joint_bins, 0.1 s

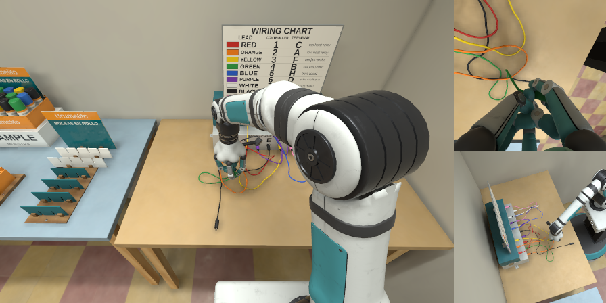R joints -22 17 105 -1 65 -117, 499 172 970, -11 -7 -99, -76 65 4, 16, tips 0 25 105, 11 -6 148, 11 7 146, 4 -10 125, 24 9 79. Torso joints 608. Base. Head 0 45. Camera 23 188 1557, 71 0 -71, 0 -100 0

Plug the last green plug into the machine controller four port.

128 130 128 125 126 115 38 128 128 129 128 128 128 128 128 128 128 128 128 128 128 128 128 128 128 128 128 128
